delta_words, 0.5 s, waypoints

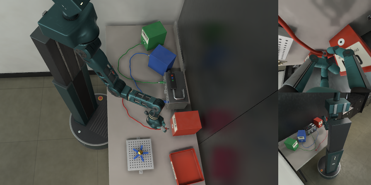R 246 1423 399, 51 82 -24, 85 -45 26, 25, tips 0 29 106, 15 8 150, -14 8 150. Base. Camera 2377, 6 91 42, 100 -7 0

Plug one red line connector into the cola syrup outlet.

R right 27 down 45 away 28 ccw 1 close 15t500500500i483490490m516490490 B500500500
